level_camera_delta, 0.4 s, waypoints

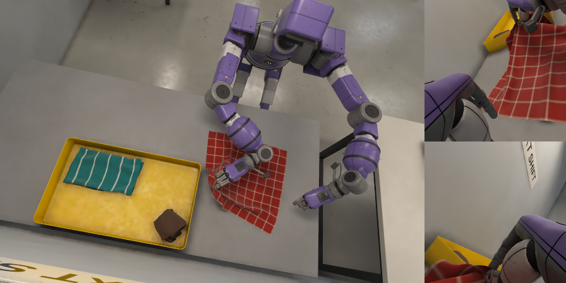R 136 971 191, -65 64 -40, -55 -76 -34, 0, tips 16 38 123, 17 53 124, 7 45 63, -10 43 56. L 487 1002 146, -13 99 -6, 90 14 42, 25, tips 15 -19 125, 15 -75 125, 7 -44 75, -10 -40 66. Base. Camera 1882, 11 93 36, 99 -12 0

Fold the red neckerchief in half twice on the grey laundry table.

R455476530500527499500t503520492i504482491m500500500r500500500 L500500500500500500499t500500500i500501500m500500500r500500500 B500500500
